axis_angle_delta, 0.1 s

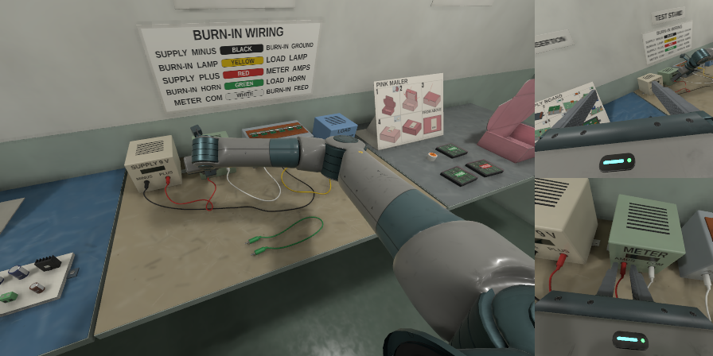R 783 -60 60, 69 -2 -72, -3 -100 0, 29. L 442 520 327, 91 -40 -7, -41 -90 -11, 128. Base. Head -22 40. Camera 134 -29 542, 71 -28 -65, -37 -93 0

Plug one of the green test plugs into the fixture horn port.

right position: -1.7 0.0 2.9; rotation: -0.06 0.04 1.00 0.3
left position: 0.0 0.0 0.0; rotation: 0.59 -0.81 0.00 0.1
base: 0.0 0.0 0.0
